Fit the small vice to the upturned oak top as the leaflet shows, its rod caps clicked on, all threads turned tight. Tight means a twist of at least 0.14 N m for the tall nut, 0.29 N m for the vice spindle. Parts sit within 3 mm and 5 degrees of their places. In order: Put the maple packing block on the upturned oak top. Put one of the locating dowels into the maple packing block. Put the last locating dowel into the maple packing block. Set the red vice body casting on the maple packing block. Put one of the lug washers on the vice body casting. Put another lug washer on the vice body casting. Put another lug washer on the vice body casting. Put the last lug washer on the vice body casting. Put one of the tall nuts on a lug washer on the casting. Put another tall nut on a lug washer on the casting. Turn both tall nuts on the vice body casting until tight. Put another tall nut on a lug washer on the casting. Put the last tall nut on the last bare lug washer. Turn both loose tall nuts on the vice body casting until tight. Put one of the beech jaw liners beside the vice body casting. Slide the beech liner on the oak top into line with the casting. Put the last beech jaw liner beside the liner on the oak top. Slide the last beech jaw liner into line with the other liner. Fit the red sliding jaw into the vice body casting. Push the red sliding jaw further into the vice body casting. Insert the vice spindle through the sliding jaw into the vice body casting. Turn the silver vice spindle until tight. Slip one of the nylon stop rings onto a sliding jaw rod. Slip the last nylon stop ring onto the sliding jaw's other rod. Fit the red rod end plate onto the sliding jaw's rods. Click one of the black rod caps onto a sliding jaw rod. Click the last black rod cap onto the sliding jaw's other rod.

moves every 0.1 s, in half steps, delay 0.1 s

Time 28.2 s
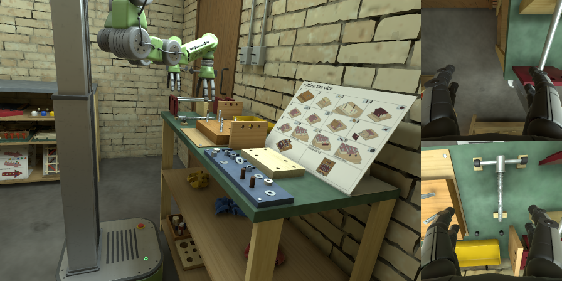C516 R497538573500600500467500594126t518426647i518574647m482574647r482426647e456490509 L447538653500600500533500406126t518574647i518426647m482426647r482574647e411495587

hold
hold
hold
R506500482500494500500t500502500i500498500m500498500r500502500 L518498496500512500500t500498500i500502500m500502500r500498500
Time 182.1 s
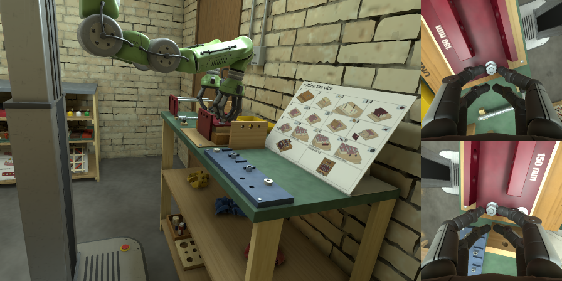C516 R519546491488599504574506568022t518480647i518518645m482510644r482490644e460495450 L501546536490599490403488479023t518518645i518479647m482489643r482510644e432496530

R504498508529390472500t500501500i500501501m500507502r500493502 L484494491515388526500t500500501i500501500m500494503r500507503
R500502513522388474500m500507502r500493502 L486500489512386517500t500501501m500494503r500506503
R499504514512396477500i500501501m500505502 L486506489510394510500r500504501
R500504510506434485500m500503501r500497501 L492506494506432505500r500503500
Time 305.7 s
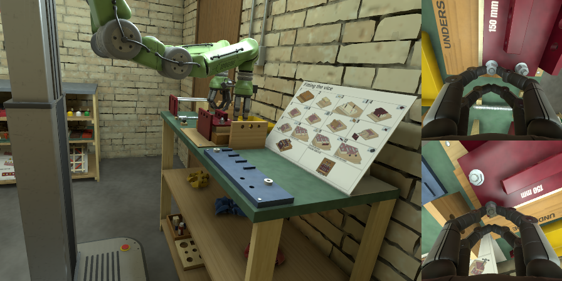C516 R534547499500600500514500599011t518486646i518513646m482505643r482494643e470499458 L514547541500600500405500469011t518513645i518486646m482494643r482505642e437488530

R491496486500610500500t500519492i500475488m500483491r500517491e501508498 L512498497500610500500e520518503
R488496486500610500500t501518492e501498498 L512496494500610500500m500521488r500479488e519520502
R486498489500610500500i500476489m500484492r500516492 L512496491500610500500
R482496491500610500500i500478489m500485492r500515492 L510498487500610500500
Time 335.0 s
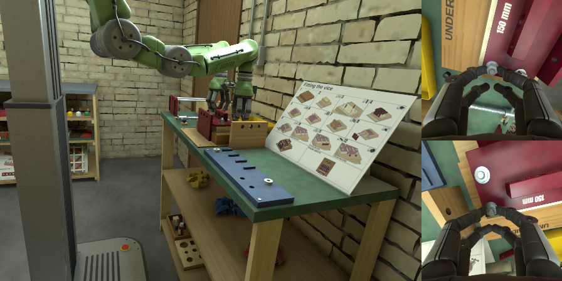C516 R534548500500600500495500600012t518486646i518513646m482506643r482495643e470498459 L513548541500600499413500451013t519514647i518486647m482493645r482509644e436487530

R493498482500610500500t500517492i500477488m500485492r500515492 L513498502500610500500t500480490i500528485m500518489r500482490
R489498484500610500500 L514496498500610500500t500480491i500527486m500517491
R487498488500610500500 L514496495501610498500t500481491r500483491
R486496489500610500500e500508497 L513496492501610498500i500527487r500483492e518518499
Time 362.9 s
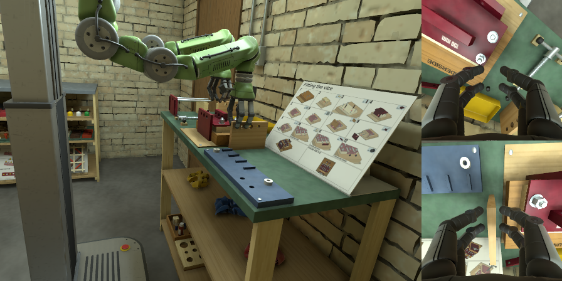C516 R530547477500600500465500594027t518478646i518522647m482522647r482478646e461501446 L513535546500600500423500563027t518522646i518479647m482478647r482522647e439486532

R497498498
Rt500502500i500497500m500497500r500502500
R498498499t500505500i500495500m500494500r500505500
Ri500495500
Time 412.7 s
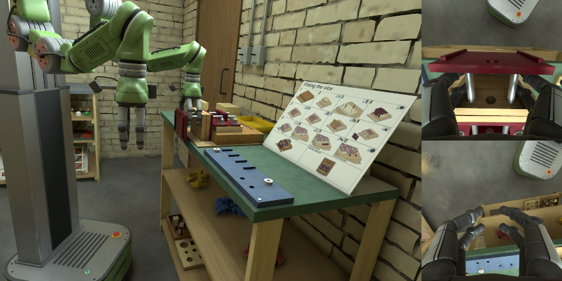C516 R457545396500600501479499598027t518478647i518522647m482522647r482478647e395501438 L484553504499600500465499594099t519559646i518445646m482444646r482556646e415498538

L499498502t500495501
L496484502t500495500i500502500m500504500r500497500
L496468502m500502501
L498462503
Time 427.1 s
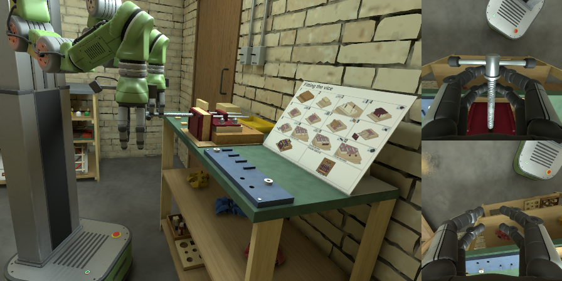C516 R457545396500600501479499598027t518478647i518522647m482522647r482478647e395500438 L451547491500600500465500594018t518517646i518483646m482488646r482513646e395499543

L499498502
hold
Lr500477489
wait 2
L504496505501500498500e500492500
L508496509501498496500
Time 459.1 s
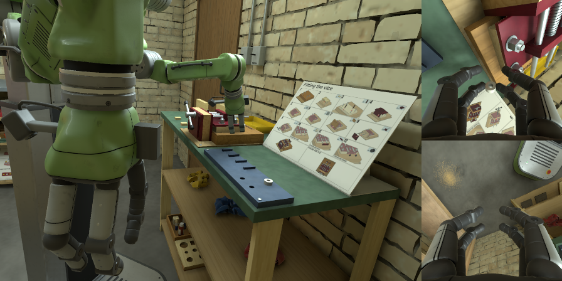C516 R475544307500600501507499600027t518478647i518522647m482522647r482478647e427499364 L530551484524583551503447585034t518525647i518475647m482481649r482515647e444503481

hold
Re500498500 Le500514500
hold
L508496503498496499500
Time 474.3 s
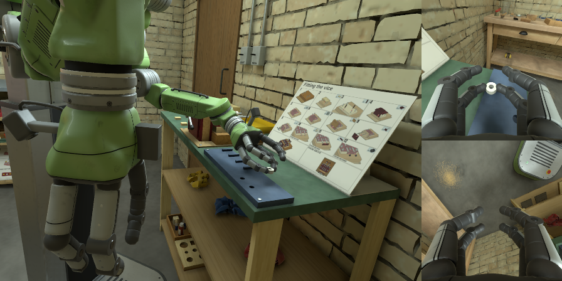C516 R475544306500600501507499600027t518478647i518522647m482522647r482478647e427497364 L545554404552537424419493441035t518525647i518475647m482484645r482515644e442518482

L536486602511486558500
L534488605511484558500
L530490607512482554500
L523490607513482550500
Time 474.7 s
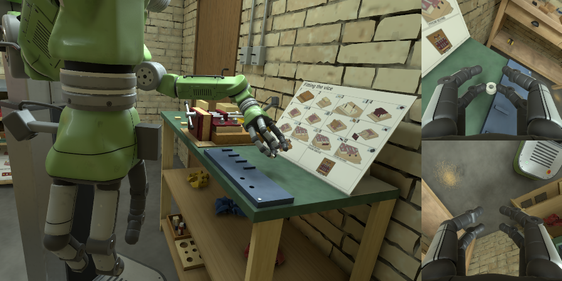C516 R476544306500600501507499600027t518478647i518522647m482522647r482478647e427497364 L552551424540561431434467433035t518525647i518475647m482484645r482515644e450511479

L516490609514482545500
L512488608513482542500e559472511
L509488609515482541500e558474516
L507490608516482539500
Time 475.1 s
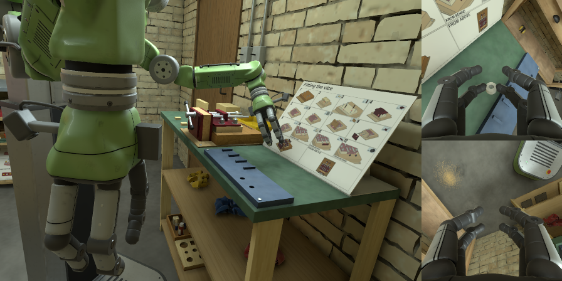C516 R476544307500600501507499600027t518478647i518522647m482522647r482478647e427497364 L555550447525577442456455422035t518525647i518475647m482484645r482515644e462505480

L507490608517480538500
L506490606518478536500
L504488608519478534500
L503488607519478534500
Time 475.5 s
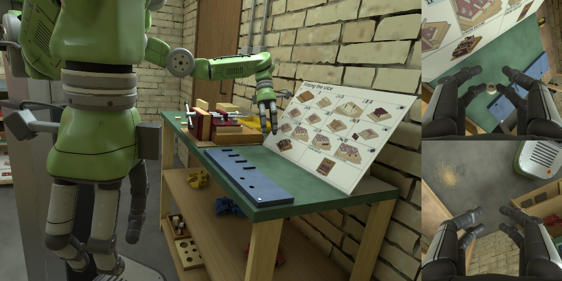C516 R476544307500600501507499600027t518478647i518522647m482522647r482478647e427497364 L557549470511588454481456412035t518525647i518475647m482484645r482515644e474497485

L504488605521478536500
L506490606522478534500
L506490606525476534500
L506490606526476532500e565462536
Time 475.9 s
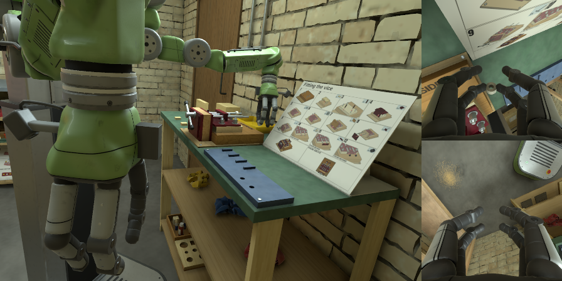C516 R476544307500600501507499600027t518478647i518522647m482522647r482478647e427497364 L557547493494594467506467406035t518525647i518475647m482484645r482515644e487488491

Re501500498 L503492597526476529500e561474533
L500496587525478526500
L493502570523482522500
L486506552520486517500
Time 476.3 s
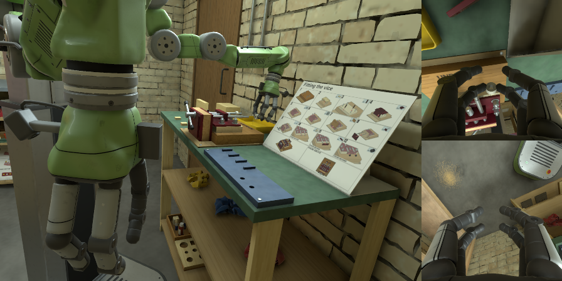C516 R476544307500600501507499600027t518478647i518522647m482522647r482478647e427497364 L558546514478596481528488405035t518525647i518475647m482484645r482515644e499481499

L481510528513492510500
L481510508508496503500
L486508499
hold
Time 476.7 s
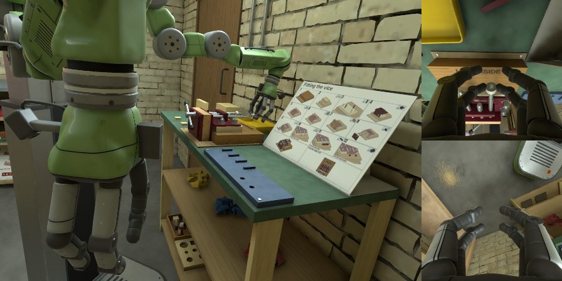C516 R476544307500600501507499600027t518478647i518522647m482522647r482478647e427497364 L555548522471595488535499406035t518525647i518475647m482484645r482515644e502481501

hold
hold
hold
hold
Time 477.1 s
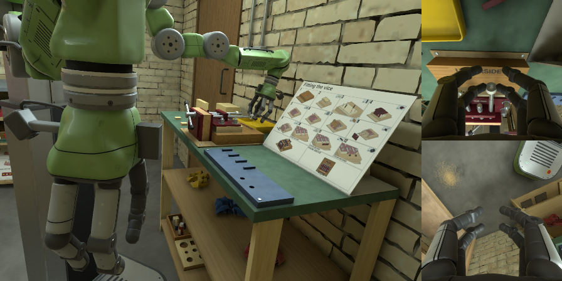C516 R476544307500600501507499600027t518478647i518522647m482522647r482478647e427497364 L554549522471595489535500406035t518525647i518475647m482484645r482515644e501481500

hold
L497498498
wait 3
L491498496
L483498492
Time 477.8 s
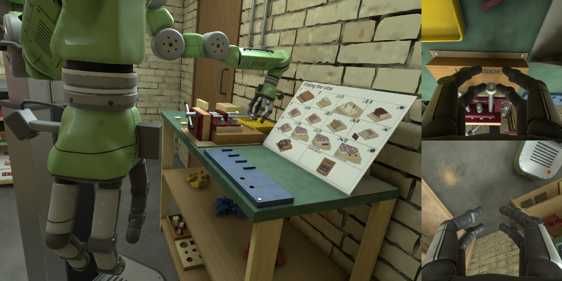C516 R476544307500600501507499600027t518478647i518522647m482522647r482478647e427497364 L554549521471595489535500406035t518525647i518475647m482484645r482515644e501481500

hold
hold
hold
hold
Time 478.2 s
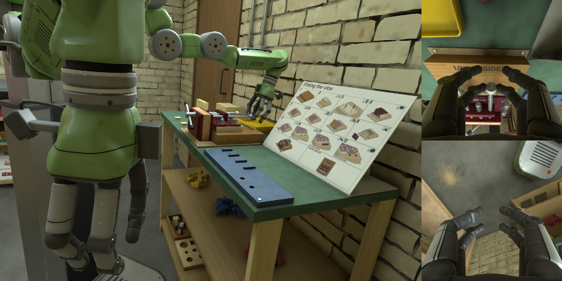C516 R476544307500600501507499600027t518478647i518522647m482522647r482478647e427497364 L553549520471595489535500406035t518525647i518475647m482484645r482515644e499482500

hold
L496498499499502502500
L493498500
L490500497
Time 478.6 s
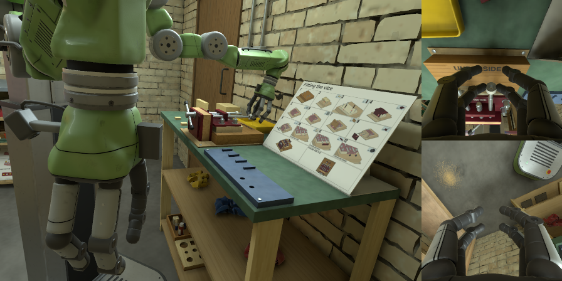C516 R476544307500600501507499600027t518478647i518522647m482522647r482478647e427497364 L552549520470595489534500406035t518525647i518475647m482484645r482515644e499482500

L485500496
L484498495
L482498494
L480498493
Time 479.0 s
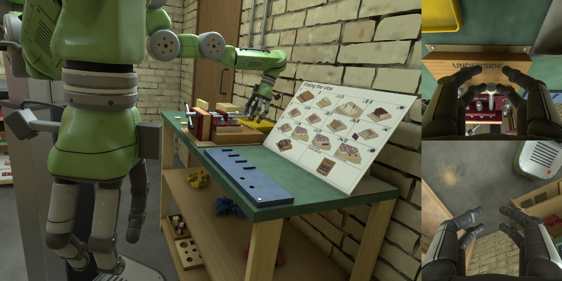C516 R476544307500600501507499600027t518478647i518522647m482522647r482478647e427497364 L550549520470595489534500406035t518525647i518475647m482484645r482515644e497482499

L477498490
L476498492
L478498493
L485498494
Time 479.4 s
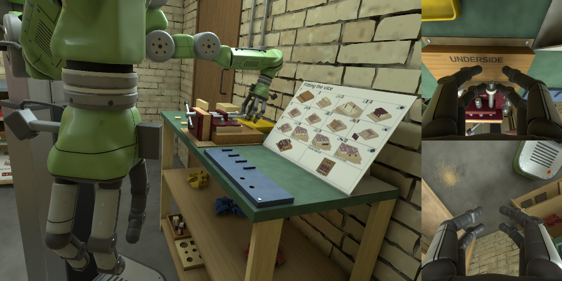C516 R476544307500600501507499600027t518478647i518522647m482522647r482478647e427497364 L545549518471595489534500406035t518525647i518475647m482484645r482515644e492483497

L492498497
hold
hold
hold
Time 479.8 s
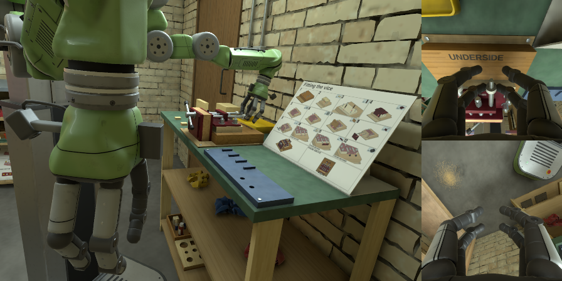C516 R476544307500600501507500600027t518478647i518522647m482522647r482478647e427497364 L545549518470595489534500406035t518525647i518475647m482484645r482515644e491483497

hold
hold
Lm500512496r500489496
Lm500505498r500495498
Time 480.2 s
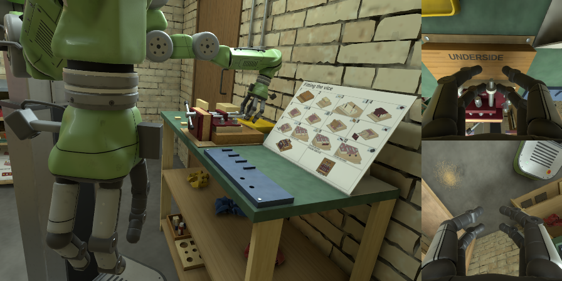C516 R476544307500600501507500600027t518478647i518522647m482522647r482478647e427497364 L545549518470595489534500406035t518525647i518475647m482484645r482515644e492483497

Lm500501500r500499500
Lt500498500i500502500m500501500
L496500499m500501500r500499500
L496498499
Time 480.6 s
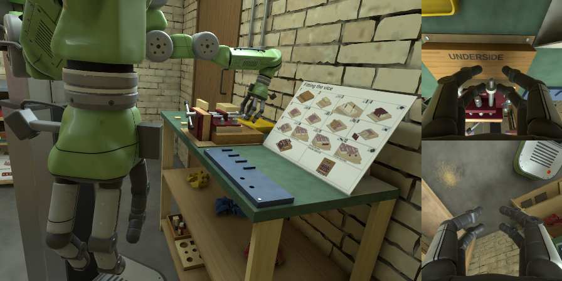C516 R476544307500600501507499600027t518478647i518522647m482522647r482478647e427497364 L545549518470595489534500406033t518525647i518476647m482483646r482516645e491483497

L497488500
L497478500m500502499
L498474499
L498478499m500500499r500500499
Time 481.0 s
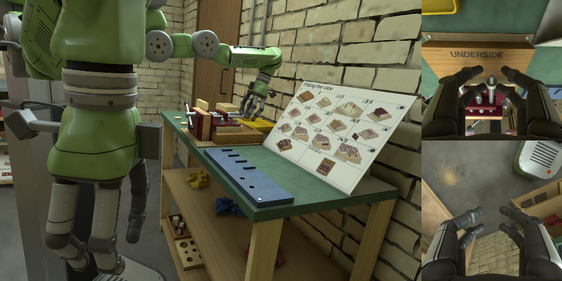C516 R476544307500600501507499600027t518478647i518522647m482522647r482478647e427497364 L545546518470595489535500406031t518524647i518477646m482483645r482516645e491481497

L498486499m500495501r500505501
Lm500494502r500507502
L497498500
Lm500497501r500504501
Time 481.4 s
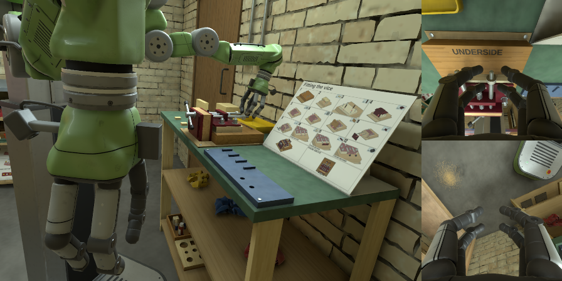C516 R476544307500600501507499600027t518478647i518522647m482522647r482478647e427497364 L545544517470595489534500406031t518524647i518477646m482479646r482521646e491479497

hold
hold
Lm500499500
hold
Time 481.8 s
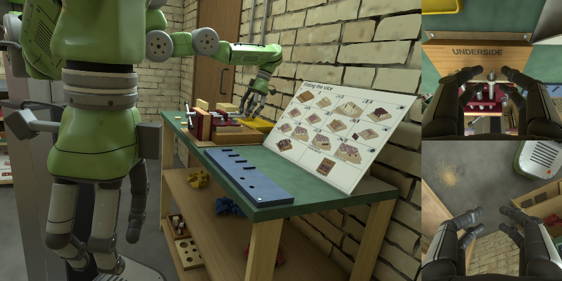C516 R476544307500600501507499600027t518478647i518522647m482522647r482478647e427497364 L545544518470595489534500406031t518524647i518477646m482478647r482522646e491479497

hold
hold
L515496504498512496500t500498500i500501500m500501500r500499500
L531492508496528489500t500493498i500509498m500509498r500491498
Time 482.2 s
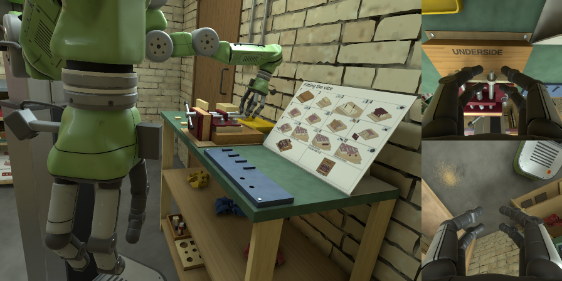C516 R476544307500600501507499600027t518478647i518522647m482522647r482478647e427497364 L545544518470595489534499406031t518523647i518477646m482477647r482523646e491479497

L550496513492544484500t500497500i500502500m500502500r500498500
L563506512492556481500t500496499i500505499m500506499r500495499
L570514513494562478500t500490497i500514495m500514495r500486495
L570520513494564475500t500498499i500503499m500503499r500497499
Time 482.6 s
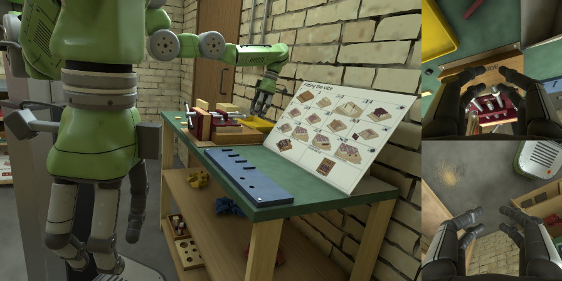C516 R476544307500600501507499600027t518478647i518522647m482522647r482478647e427497364 L557544520477597492500492400021t518518646i518482646m482482646r482518646e497482498

L570524513495566476500t500502501i500497501m500496501r500504501
L568526513498566479500i500492503r500509503
L568530513501566478500m500494502
L564534511501562478500i500498501r500502501
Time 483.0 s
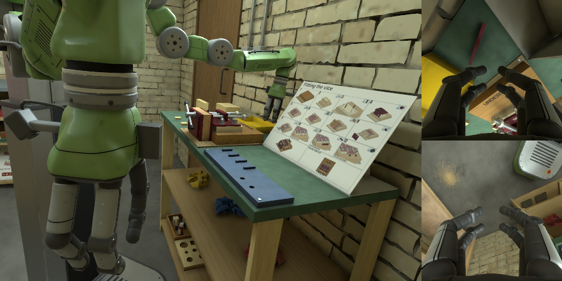C516 R476544307500600501507499600027t518478647i518522647m482522647r482478647e427497364 L574551523490599497448492415021t518518646i518482646m482482646r482518646e507488500

L553538509503550482500
L537538507502536487500
L519534504502522491500
L507526500502510494500
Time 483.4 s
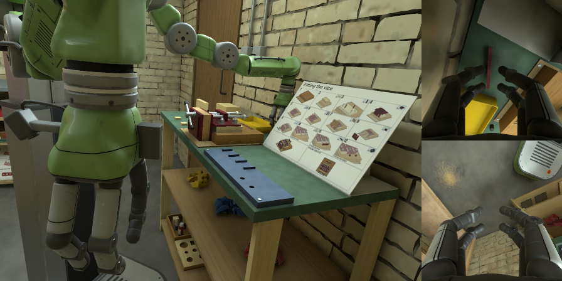C516 R476544307500600501507499600027t518478647i518522647m482522647r482478647e427497364 L583558525498600499427498432022t518519646i518481646m482481646r482519646e511489501

L500514500502504497500
hold
hold
hold
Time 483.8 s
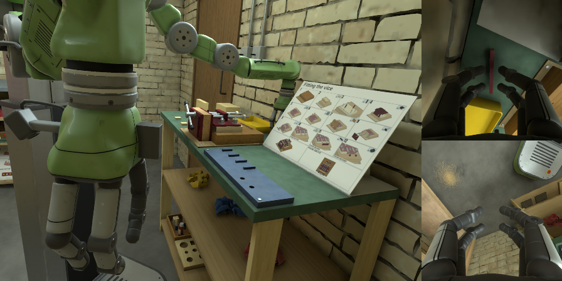C516 R476544307500600501507499600027t518478647i518522647m482522647r482478647e427497364 L584561525499600500425499434022t518519646i518481646m482481646r482519646e511490501

L498508499
L500518500500500497500
L498520499
L497514500501500498500
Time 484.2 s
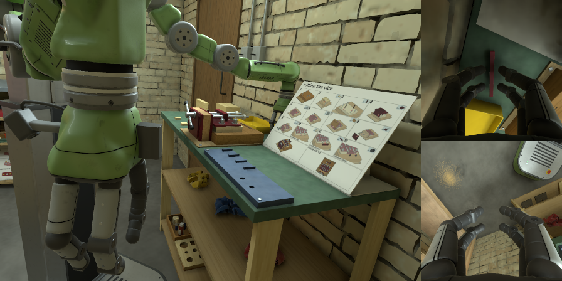C516 R476544307500600501507499600027t518478647i518522647m482522647r482478647e427497364 L584564525500600500425500434022t518519646i518481646m482481646r482519646e511491501

hold
hold
L498498499
hold
hold
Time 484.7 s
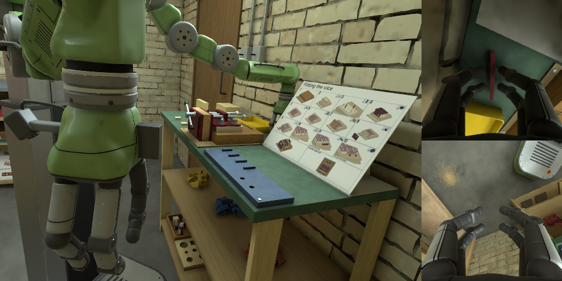C516 R476544307500600501507499600027t518478647i518522647m482522647r482478647e427497364 L584565525500600500425500434022t518518646i518481646m482481646r482519646e511491501

Lt500498500i500502500m500502500r500498500
Lt500495500i500504500m500504500r500496500
Li500504500r500496500
Lt500495500i500505500m500505500r500496500
Lt500495500i500505500m500505500r500496500
Li500505500r500496500
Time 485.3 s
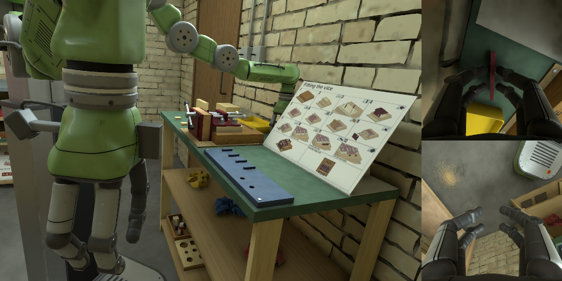C516 R476544307500600501507499600027t518478647i518522647m482522647r482478647e427497364 L584565525500600500425500434013t518514646i518485646m482485646r482515646e511491501

Lt500495500i500505500m500505500r500495500
Lt500499500i500505500m500505500r500495500
Lt500501500i500500499m500505500r500495500
Lt500494497i500507497m500506497r500494497
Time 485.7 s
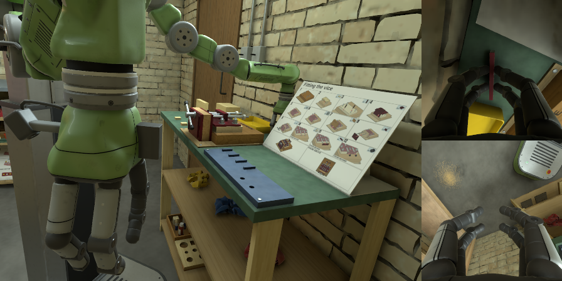C516 R476544307500600501507499600027t518478647i518522647m482522647r482478647e427497364 L584565525500600500425501434006t518510647i518489647m482489647r482511647e511491501

Lt500484493i500520490m500519490r500480490
Lt500475487i500532482m500531481r500469481
Lt500474485i500535478m500534478r500466478
hold
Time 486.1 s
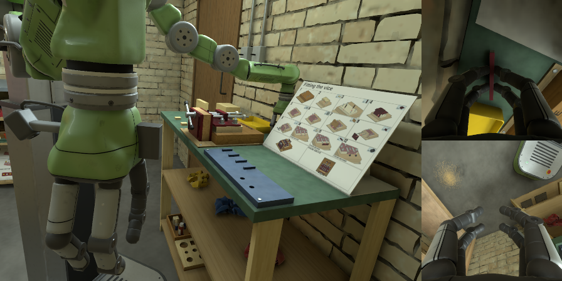C516 R476544307500600501507499600027t518478647i518522647m482522647r482478647e427497364 L584566525500600500425500434002t518508646i518491646m482491646r482509646e511491501

hold
Lt500476486
hold
L496494499
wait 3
L496480499
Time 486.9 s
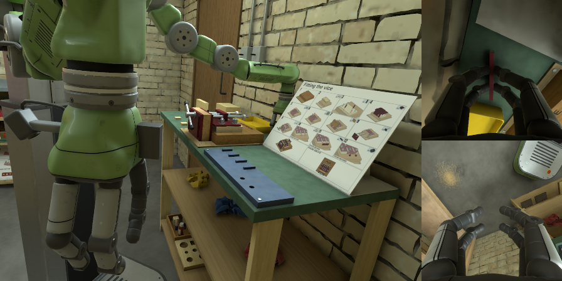C516 R476544307500600501507499600027t518478647i518522647m482522647r482478647e427497364 L584565525500600500425500434002t518508646i518491646m482491646r482509646e511491501

L489460502500502500500
L466444509500508500500
L439438515500516500500
L415436514499524502500
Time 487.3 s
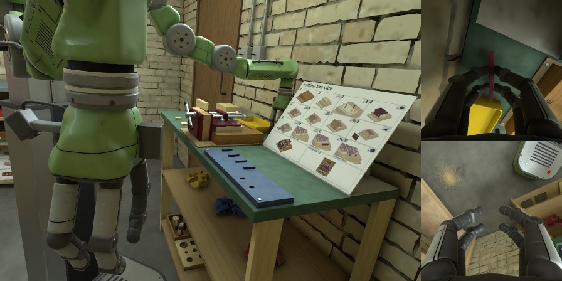C516 R476544307500600501507499600027t518478647i518522647m482522647r482478647e427497364 L580557526501600500422501437002t518508646i518491646m482491646r482509646e504494500

L400442510499528502500
L398450504499530502500
L403460500500528503500
L415474497500524503500
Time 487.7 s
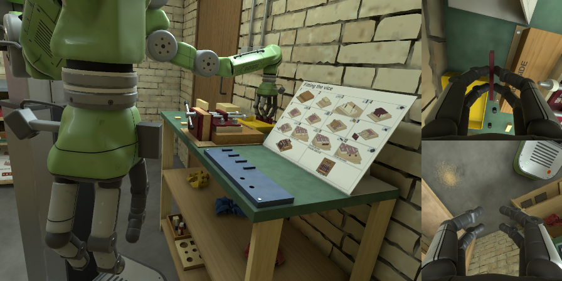C516 R476544307500600501507500600027t518478647i518522647m482522647r482478647e427497364 L562547528502600500412502452002t518508646i518491646m482491646r482509646e491498498

L429488495498518503500
L449498492498510503500
L465506494500506503500
L481506496
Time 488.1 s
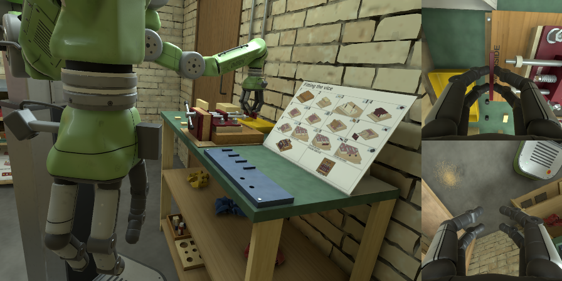C516 R476544307500600501507499600027t518478647i518522647m482522647r482478647e427497364 L548543527502600500407501464002t518508646i518491646m482491646r482509646e480500495

L493500500499500502500
hold
hold
hold
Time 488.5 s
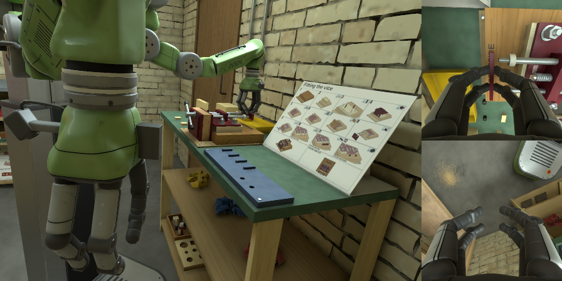C516 R476544307500600501507499600027t518478647i518522647m482522647r482478647e427497364 L546544527501600500406501465002t518508646i518491646m482491646r482509646e478501494

hold
hold
L498500499
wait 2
L497498500
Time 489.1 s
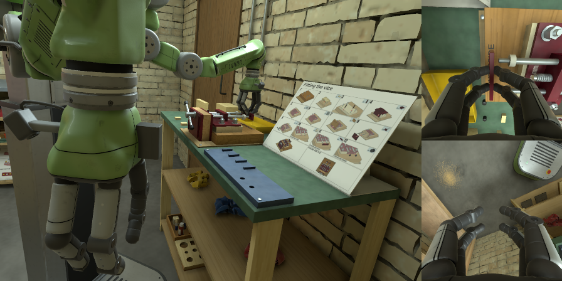C516 R476544307500600501507499600027t518478647i518522647m482522647r482478647e427497364 L546544527500600500406500465002t518508646i518491646m482491646r482509646e478501494

hold
L496498499
L492500497501502498500
L488500496501504498500
L490500497
hold
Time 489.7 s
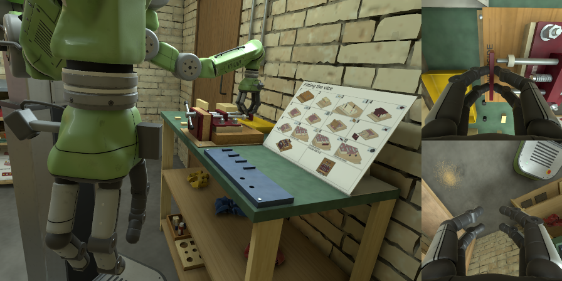C516 R476544307500600501507499600027t518478647i518522647m482522647r482478647e427497364 L544545526501600500406501466002t518508646i518491646m482491646r482509646e477502494

hold
hold
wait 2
L496500499
L491500498
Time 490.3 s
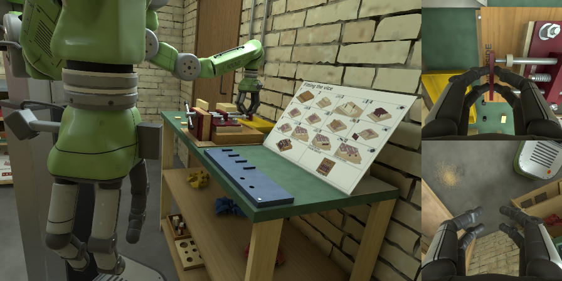C516 R476544307500600501507499600027t518478647i518522647m482522647r482478647e427497364 L544545526501600500406501466002t518508646i518491646m482491646r482509646e476502493

L486498495
L482498494
L480498493
L480498493
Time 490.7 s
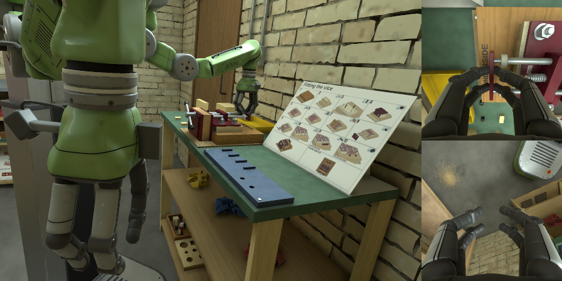C516 R476544307500600501507499600027t518478647i518522647m482522647r482478647e427497364 L542545526501600500406501466002t519508646i518491646m482491646r482509646e474502493

L480500493
L486500495
hold
L494498498502500501500
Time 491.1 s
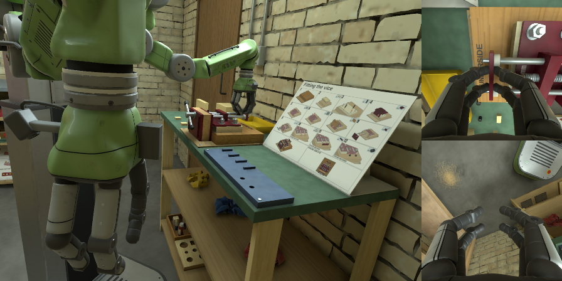C516 R476544307500600501507499600027t518478647i518522647m482522647r482478647e427497364 L539545525501600501406501466002t518508646i518491646m482491646r482508646e471503491

hold
hold
L494500498t500482491i500527486m500527485r500474485
L496500499500502500500t500494497i500510496m500510496r500491496
Lt500501500i500499500m500499500r500501500
